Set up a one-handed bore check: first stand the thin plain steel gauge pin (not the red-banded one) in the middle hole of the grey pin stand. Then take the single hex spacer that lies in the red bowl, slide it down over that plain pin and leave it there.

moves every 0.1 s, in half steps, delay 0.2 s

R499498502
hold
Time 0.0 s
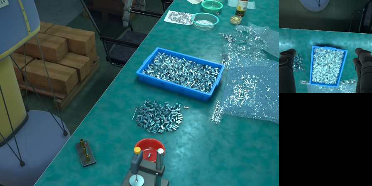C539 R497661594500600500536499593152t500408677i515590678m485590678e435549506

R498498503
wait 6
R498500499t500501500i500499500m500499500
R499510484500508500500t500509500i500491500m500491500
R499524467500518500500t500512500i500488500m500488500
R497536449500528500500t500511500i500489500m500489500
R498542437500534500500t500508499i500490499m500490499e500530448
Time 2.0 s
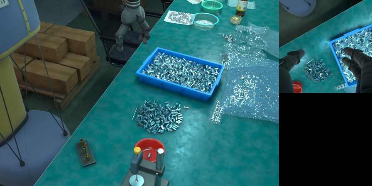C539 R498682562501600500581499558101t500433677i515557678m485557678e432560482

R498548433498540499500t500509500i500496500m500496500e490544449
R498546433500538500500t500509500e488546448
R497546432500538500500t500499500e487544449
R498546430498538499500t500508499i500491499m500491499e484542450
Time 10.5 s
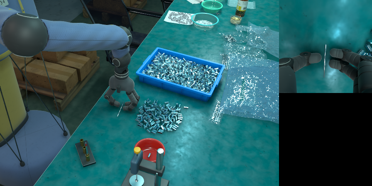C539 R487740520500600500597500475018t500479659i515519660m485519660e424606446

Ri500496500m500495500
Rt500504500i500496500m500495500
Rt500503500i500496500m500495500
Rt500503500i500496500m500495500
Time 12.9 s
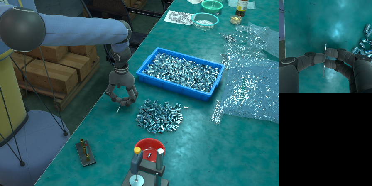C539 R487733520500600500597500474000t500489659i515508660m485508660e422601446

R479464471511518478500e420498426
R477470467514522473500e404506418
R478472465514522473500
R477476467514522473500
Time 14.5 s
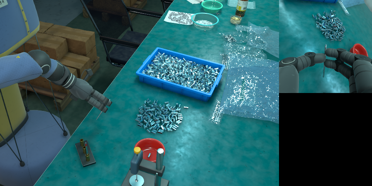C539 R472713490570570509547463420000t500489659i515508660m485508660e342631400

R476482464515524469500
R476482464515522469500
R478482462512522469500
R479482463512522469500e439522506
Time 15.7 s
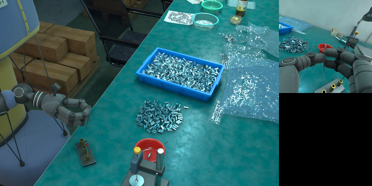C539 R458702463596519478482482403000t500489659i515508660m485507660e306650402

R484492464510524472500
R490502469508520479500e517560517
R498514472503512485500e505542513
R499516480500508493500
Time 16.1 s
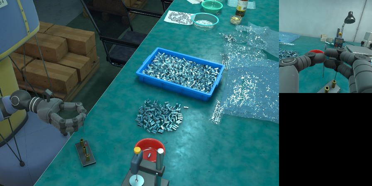C539 R454699454593504465465496407000t500489659i515508660m485507660e309661404

R500506493
hold
hold
R499498504
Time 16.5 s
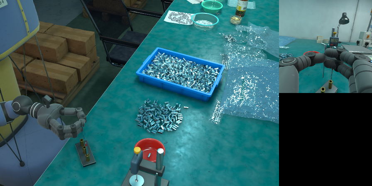C539 R454702450592501461461498408000t500489659i515508660m485507660e310667406

hold
R500500503
R499506502500500497500
R499516502e488512504
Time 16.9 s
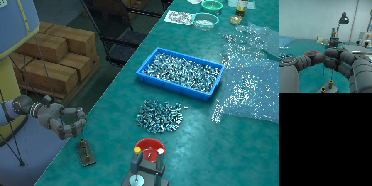C539 R454702451592500460460498408000t500489659i515508660m485507660e311667406

R497524500e483518507
R497528500e485516507
R497528500
R498526503
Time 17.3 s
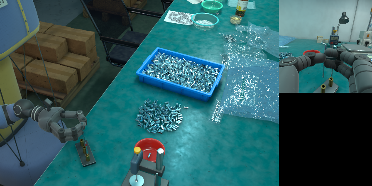C539 R454707450592500460460499408000t500489659i515508660m485507660e309670407

R499522502
R499518502e489512505
R498514503e485514507
R498514503e487512505
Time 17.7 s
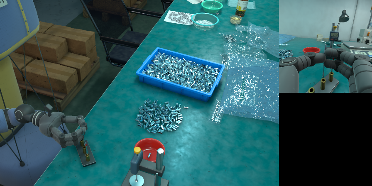C539 R454713450592499460460499408000t500489659i515508660m485507660e309674409

R500514503
R500520503
R499522502
R499522502
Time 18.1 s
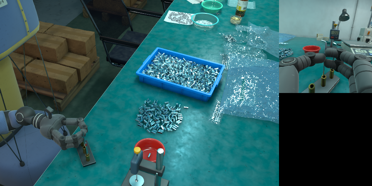C539 R454716450592499460460499408000t500489659i515508660m485507660e308677410

R498518503
R498514503
R499510502
R499508502
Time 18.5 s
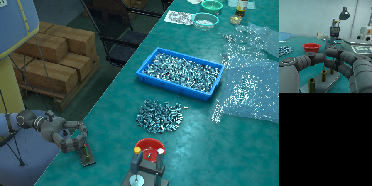C539 R454720450592499460460499408000t500489659i515508660m485507660e308679411

hold
R499502504
hold
R499500502
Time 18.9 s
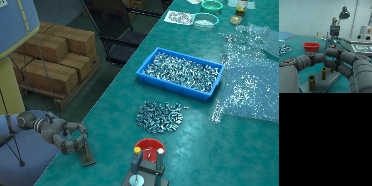C539 R454721450592499460460499408000t500489659i515508660m485507660e308680411

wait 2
Rt500502499i500498499m500497498
Rt500501500i500499500m500499500
Rt500499500i500501500m500501500
Rt500497500i500503500m500503500
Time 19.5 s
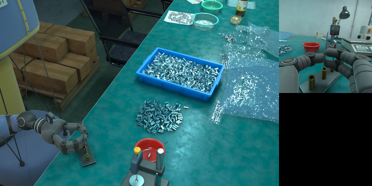C539 R454722450592499460460499408000t500489659i515508660m485507660e308680411

Rt500496500i500504500m500504500
Rt500492500i500508500m500509500
Rt500490500i500511500m500512500
hold
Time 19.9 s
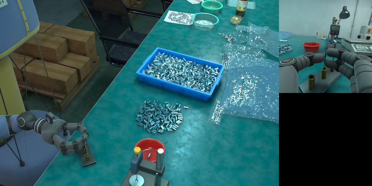C539 R454722450592499460460499408002t500486659i515511660m485510660e308680411

hold
hold
hold
hold
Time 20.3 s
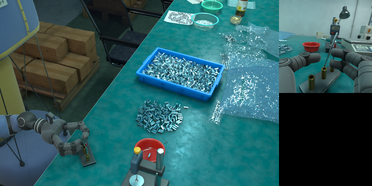C539 R454722450592499460460499408021t500477659i515521660m485521660e308680411

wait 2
R483494510t500498500i500503500m500503500e482500502
R466488517e462504505
R451468524t500498500e443504509
R456448525e438500508
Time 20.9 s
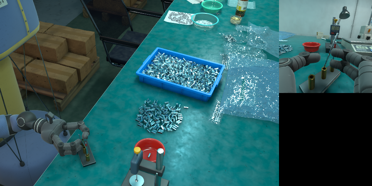C539 R453722450592500460460499408023t500476659i515522660m485522660e307680412

R496436517e465500505
R541438507497498500500
R565460502493490510500
R564482499490480518500
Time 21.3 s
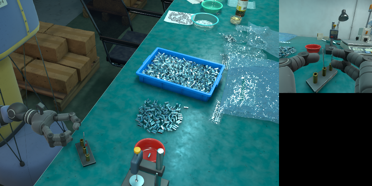C539 R446713454592500460460499408027t500475659i515524660m485524660e297681413

R552492495487474522500
R543496494486474527500
R539500496488474528500
R541500497488472528500
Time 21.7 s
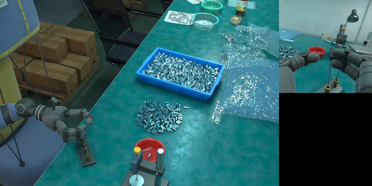C539 R460708454595507470471489405027t500474659i515524660m485524660e300672409

R542502495487472530500
R541502494487472530500
R541500494488472528500
R541500494488472528500
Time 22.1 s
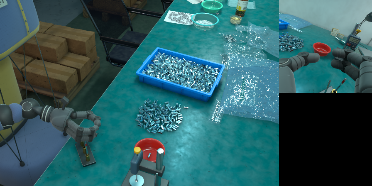C539 R470708454596523485491475404027t500474659i515524661m485524660e299657404

R542500495487472530500
R543500494487474530500
R543500494487474530500e556482490
R544498497485474528500
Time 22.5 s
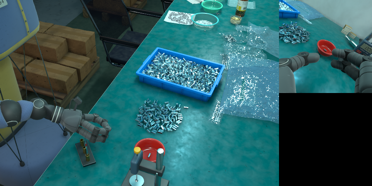C539 R479709453592539500515466407027t500474659i515524661m485524660e303651402

R544496497485474528500
R544498497487476530500
R547498496488476528500
R547498499486476527500
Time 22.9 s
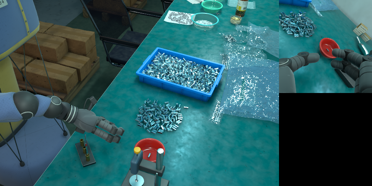C539 R488710452582557511538461416027t500474659i515524661m485524660e317649401

R546498498485476528500
R546498498485476528500e614480512
R547498499485476528500
R548498497483476527500
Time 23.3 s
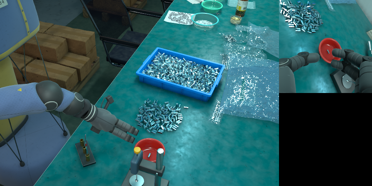C539 R498711451567572518560463429027t500474659i515524661m485524660e337648402

R547500499484476526500
R547500499484476526500
R549500500483476527500e629456542
R549500500483476527500e632442549
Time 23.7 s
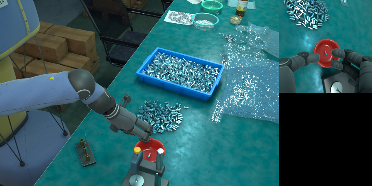C539 R507712450548585520578469445027t500474659i515524661m485524660e361643406

R549500500483476527500e633426557
R546502501484476526500e630416565
R547504499484476526500e631416578
R547506499484476526500e633418593
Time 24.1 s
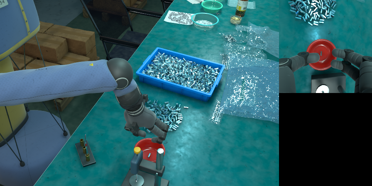C539 R517713450527594518591481463027t500474659i515524661m485524660e387631416

R544510499483478525500e631440606
R541504497484478523500e622458612
R534512500485480521500e614482617
R532518500486482520500e611496627
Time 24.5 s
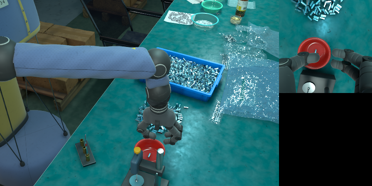C539 R526715449507599512598495481027t500474659i515524661m485524660e412614434

R523526502489484516500e594506617
R512532504490488510500e564510586
R499528502491492506500e536518550
R494514501e519514528
